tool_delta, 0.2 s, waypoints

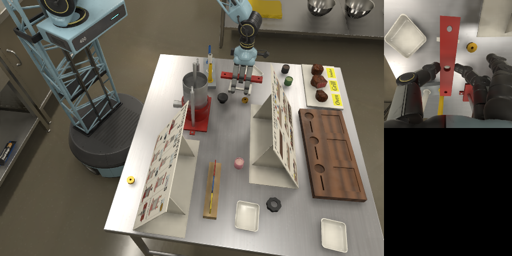R 218 928 979, 0 100 0, -21 0 -98, 27, tips 0 -28 175, 30 95 175, 0 22 177, -30 101 174. Base. Camera 1024, -2 81 59, 100 2 0

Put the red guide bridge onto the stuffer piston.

R494509458500500482485t500526490i500500500m500463481r500506495
